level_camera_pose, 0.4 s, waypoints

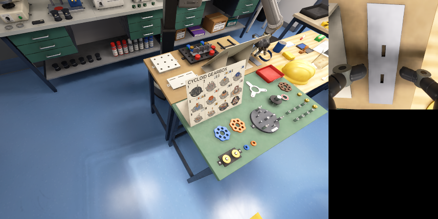R 819 744 1057, -2 100 -1, 89 2 46, 54, tips 0 -39 162, 30 124 157, 0 38 164, -30 123 158. Base. Camera 1588, 3 84 54, 100 -4 0
R705686514498600499589502546054t500500500i500500500m500500500r500500500 B500500500

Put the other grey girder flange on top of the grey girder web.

R705690514499600500589501546054t500500499r500502499
